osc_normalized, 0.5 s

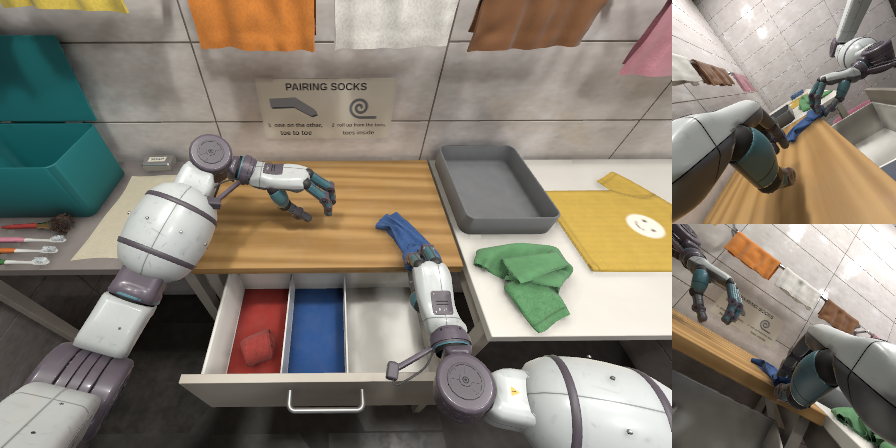R 574 -169 860, 79 0 -62, 62 -1 79, 9, tips 21 43 153, 30 71 154, 6 74 155. L 708 47 899, 0 -50 -87, 0 87 -50, 36, tips 21 -30 153, 30 -86 154, 6 -86 154. Base. Head 0 48. Camera 209 0 1408, 67 0 -74, 0 -100 0

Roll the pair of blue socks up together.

[0.016, -0.001, 0.043, -0.015, 0.296, 0.042, 0.91, 0.000, 0.006, -0.001, 0.000, 0.000, 0.000, 0.000, -0.008, 0.005, 0.000, 0.000, 0.000, 0.000, 0.000, 0.000, 0.39, 0.000, 0.000, 0.000, 0.000, 0.000, 0.000, 0.000, 0.000, 0.000, 0.000, 0.000, 0.000, 0.000, 0.000]
